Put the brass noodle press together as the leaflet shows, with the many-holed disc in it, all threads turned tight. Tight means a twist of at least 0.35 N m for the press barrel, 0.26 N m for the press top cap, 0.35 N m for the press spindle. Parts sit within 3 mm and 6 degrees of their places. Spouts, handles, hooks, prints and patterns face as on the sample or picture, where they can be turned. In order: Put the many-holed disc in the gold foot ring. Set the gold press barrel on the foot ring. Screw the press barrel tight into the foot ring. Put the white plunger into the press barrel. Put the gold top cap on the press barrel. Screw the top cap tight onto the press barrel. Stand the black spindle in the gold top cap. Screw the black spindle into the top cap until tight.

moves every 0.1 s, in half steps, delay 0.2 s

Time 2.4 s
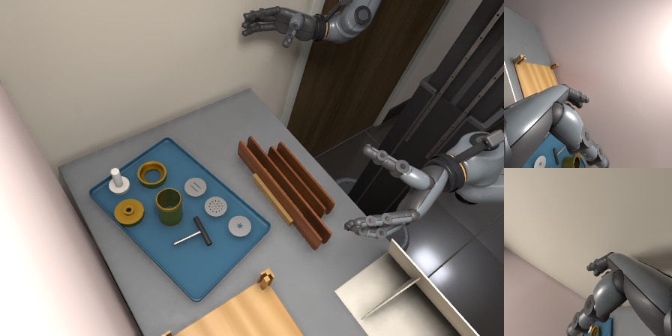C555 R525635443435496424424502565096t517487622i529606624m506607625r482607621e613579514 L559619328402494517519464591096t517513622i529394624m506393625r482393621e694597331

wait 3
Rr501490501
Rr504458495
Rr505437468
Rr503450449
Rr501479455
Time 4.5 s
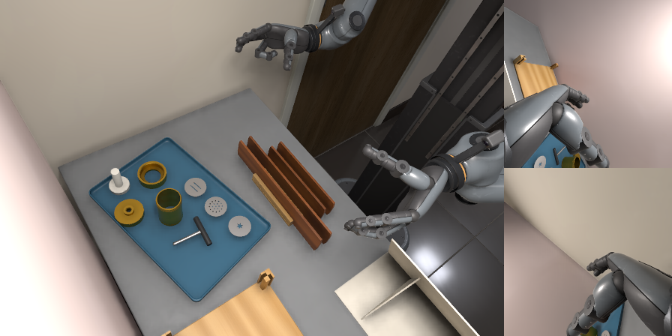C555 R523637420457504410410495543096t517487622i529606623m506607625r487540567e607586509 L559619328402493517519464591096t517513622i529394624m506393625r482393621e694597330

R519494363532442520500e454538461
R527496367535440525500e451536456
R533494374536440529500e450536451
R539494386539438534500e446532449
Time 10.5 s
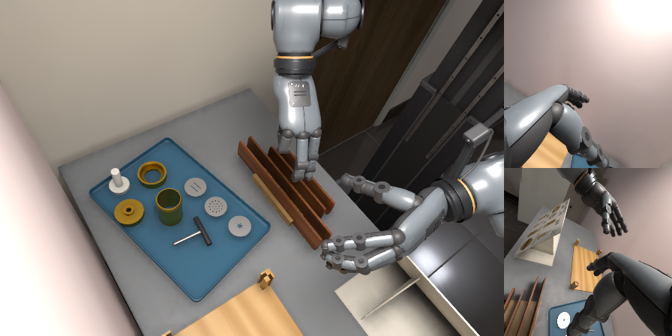C555 R535631354500600500515500401096t517487622i529606623m506607625r487540567e560603458 L545612311413537531534500594096t517513622i529394623m506393625r482393621e640528295

Lr505561462
L500498500r503543447
hold
hold
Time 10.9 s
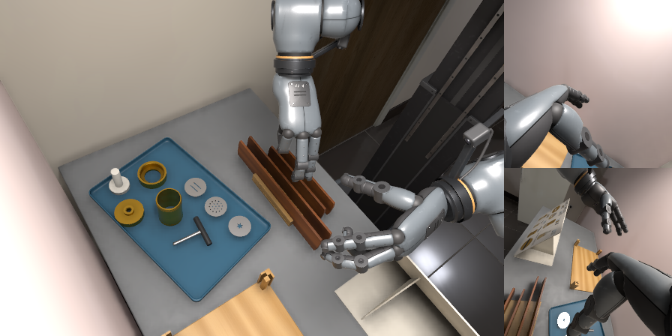C555 R535631354500600500515500401096t517487622i529606623m506607625r487540567e560603458 L545612312413537531534500594096t517513622i529394623m506393625r487453596e640528295

Lr500500495
hold
B508500492
B521500479
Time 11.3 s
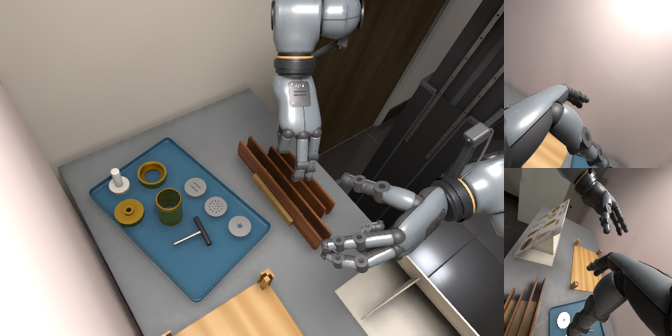C555 R535630354500600500515500401096t517487622i529606623m506607625r487540567e560603458 L545612311413537531534500594096t517513622i529394623m506393625r487460567e640528295

R494502499 B535499463
L485508495 B544498453
B547498451
B543498458
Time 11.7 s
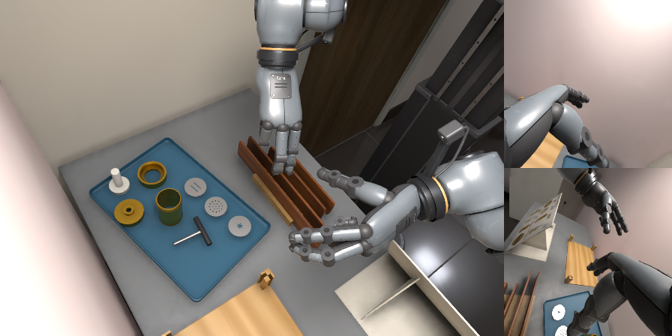C555 R523630357499600500508500400096t517487622i529606623m506607625r487540567e556603457 L531611313415537537541501591096t517513622i529394623m506393625r487460567e627528291

L502498504500502500500 B532499470
B515500486
R522490505 L524490505
hold
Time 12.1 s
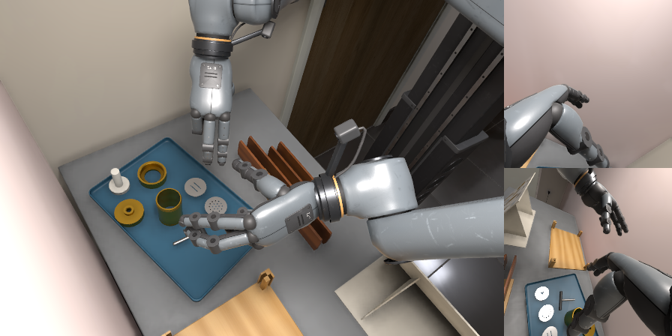C555 R498632361501600500496500400096t517487622i529606623m506607625r487540567e547603458 L500613317421538548552499585096t517513622i529394623m506393625r487460567e595528284

hold
hold
hold
hold
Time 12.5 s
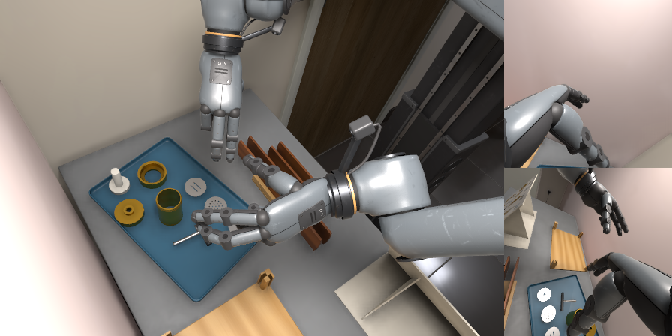C555 R504629362499600500497500400096t517487622i529606623m506607625r487540567e547603459 L507611318420537548552501586096t517513622i529394623m506393625r487460567e595527283

hold
hold
hold
hold
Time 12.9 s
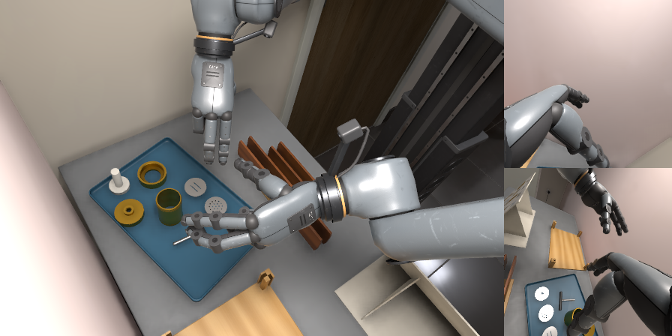C555 R500631360501600500496500400096t517487622i529606623m506607625r487540567e546603458 L502613316421538548552499586096t517513622i529394623m506393625r487460567e594528283

R502502502 L502502502
R494516500e500514500 L494516500e500514500
R492530498e500528500 L492530498e500526500
R496538498e498538500 L496538498e502536500
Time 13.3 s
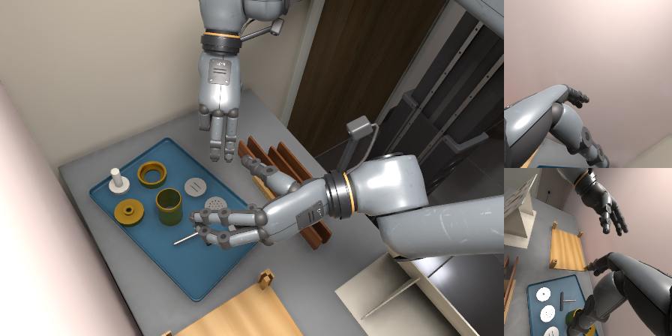C555 R502631361500600500496500400096t517487622i529606623m506607625r487540567e546603458 L505612318420537548552500586096t517513622i529394623m506393625r487460567e594528283

R502542500e500542500 L502542500e500542500
R506548502e502544500 L506548502e498550500
R504548502e502542500 L504548502e498548500
R500544500e500540500 L498544500e498544500
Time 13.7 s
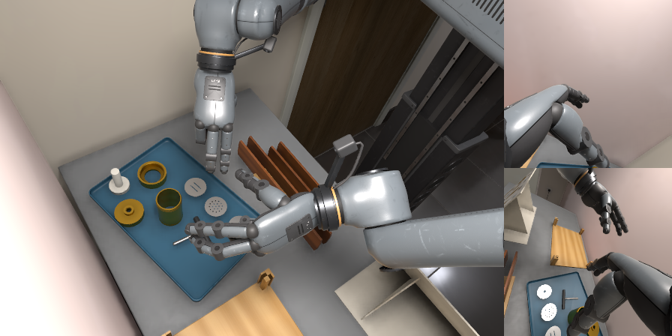C555 R501640361500600500496500400096t517487622i529606623m506607625r487540567e546611458 L504622317421538548552500586096t517513622i529394623m506393625r487460567e594536283

R498542498e500540500 L496542498e498540500
R498542500e500540500 L498542500e500540500
R500538500e500540500 L502538500e500538500
R502538500e500540500 L502538500e500538500
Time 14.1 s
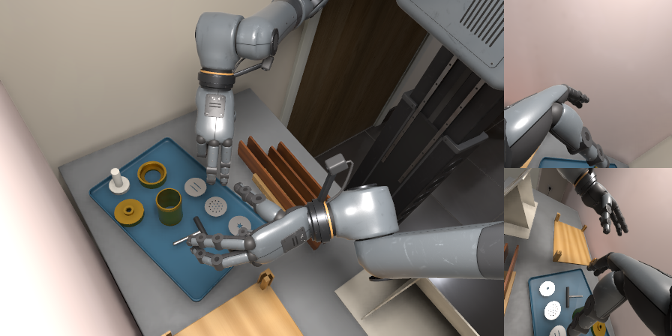C555 R501651361500600500496500400096t517487622i529606623m506607625r487540567e547622458 L504633317421537548552500586096t517513622i529394623m506393625r487460567e594548283

R502536500e500540500 L502536500e502538500
R500538500e500540500 L500538502e502540500
R498538500e500540500 L498538500e500540500
R500540500e500540500 L500540500e500540500
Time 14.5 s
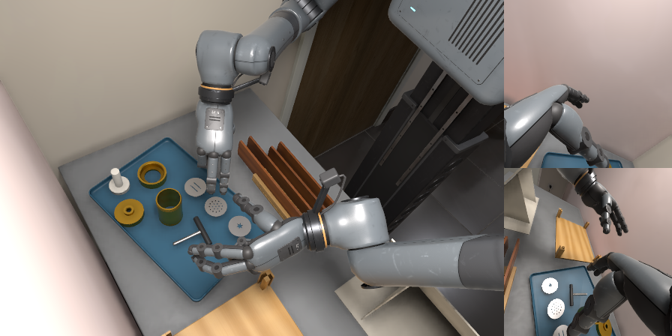C555 R502659361500600500496500400096t517487622i529606623m506607625r487540567e547629458 L504640317421537548552500586096t517513622i529394623m506393625r487460567e594555283

R500540500e500540500 L500540500e500540500
R500538500e500540500 L502540500e500540500
R500538500e500540500 L500538500e500538500
R500540500e500540500 L500538500e500538500
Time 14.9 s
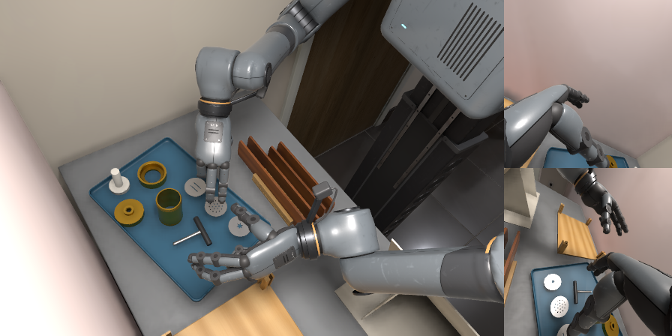C555 R502669361500600500496500400096t517487622i529606623m506607625r487540567e546639458 L504650317421537548552500586096t517513622i529394623m506393625r487460567e594566283

R500536500e498540500 L500534500e502536500
R500526500e496538500 L500526500e504530498
R500512500e498522500 L500514500
hold
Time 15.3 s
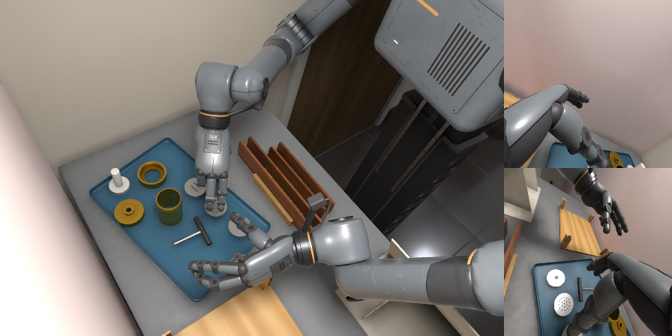C555 R502676361500600500496500400096t517487622i529606623m506607625r487540567e546648458 L504658317421537548552500586096t517513622i529394623m506393625r487460567e594573283

hold
hold
hold
hold
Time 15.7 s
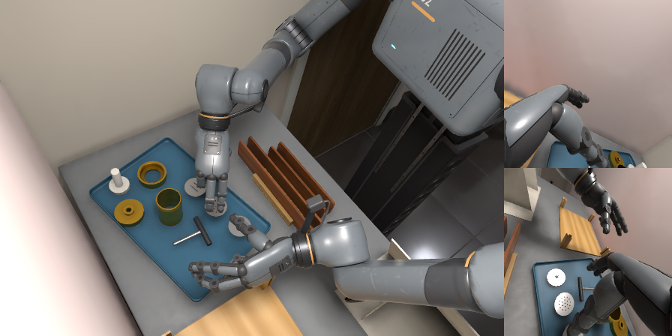C555 R502676361500600500496500400096t517487622i529606623m506607625r487540567e546649458 L504658317421537548552500586096t517513622i529394623m506393625r487460567e594574283

R500516500t500505502i499495501m500494500
R502532500t500511502i499489501m500489500
R502550500t500511502i499488501m500488500
R500564500t500511500i499490500m500489500
R500570500t500503500i500495500m500495500
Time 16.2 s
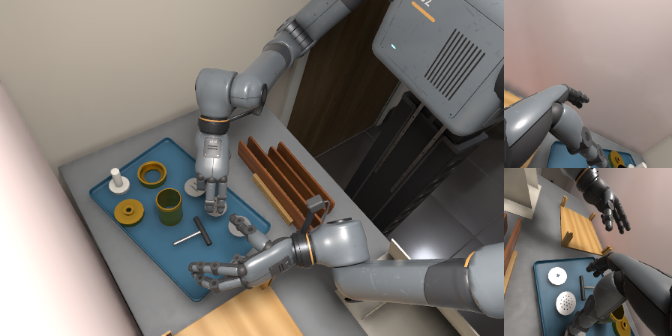C555 R502681361500600500496500400086t517495624i528597625m506599625r487540567e547650458 L504658317421537548552500586096t517513622i529394623m506393625r487460567e594574283

R500566500t500502500m500496500
R502550500t500503500i500498500
R502530500t500516500i499493500m500493499r500500498
R500512500t500502500i500499500m500499500r500500499
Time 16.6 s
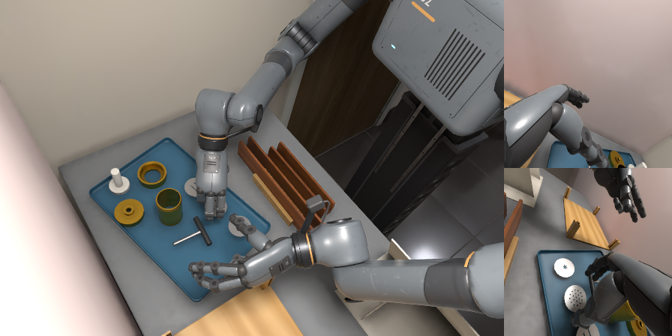C555 R502694361500600500496500400074t517501624i528590625m506591625r487540567e550651458 L504658317421537548552500586096t517513622i529394623m506393625r487460567e594574283

Ri500502500m500502500
Rr500500501
R500500500m500501500
R500502500
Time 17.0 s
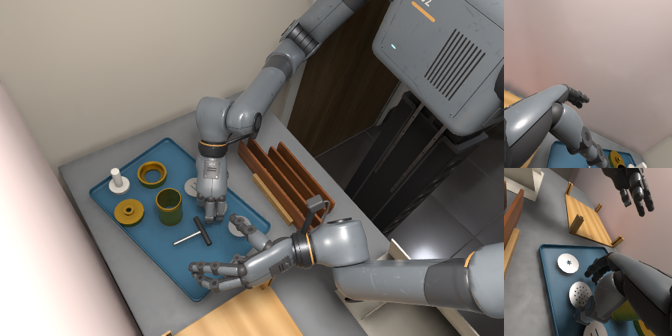C555 R502698361500600500496500400067t517505624i527589625m506589624r487540566e550651458 L504658317421537548552500586096t517513622i529394623m506393625r487460567e594574283

R500506500
R498508500
R498510500
R500510500
